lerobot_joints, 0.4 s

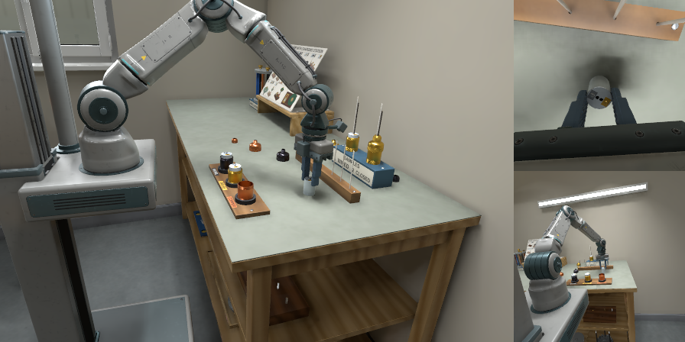R joints -8 46 -33 95 32 48 -54, 592 -137 47, 0 1 -100, 26 -96 0, 33. Torso joints 551. Base. Camera 215 -931 432, 25 89 -39, 97 -26 2
{"j1.pos": -8.0, "j2.pos": 46.5, "j3.pos": -32.7, "j4.pos": 94.9, "j5.pos": 32.2, "j6.pos": 48.2, "j7.pos": -53.9, "grip.pos": 30, "t1.pos": 551.4, "forward.pos": 0.0, "left.pos": 0.0, "turn_left.pos": 0.0}

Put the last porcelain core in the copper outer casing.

{"j1.pos": -10.2, "j2.pos": 39.4, "j3.pos": -35.9, "j4.pos": 98.1, "j5.pos": 28.8, "j6.pos": 51.8, "j7.pos": -55.9, "grip.pos": 21, "t1.pos": 551.1, "forward.pos": 0.0, "left.pos": 0.0, "turn_left.pos": 0.0}
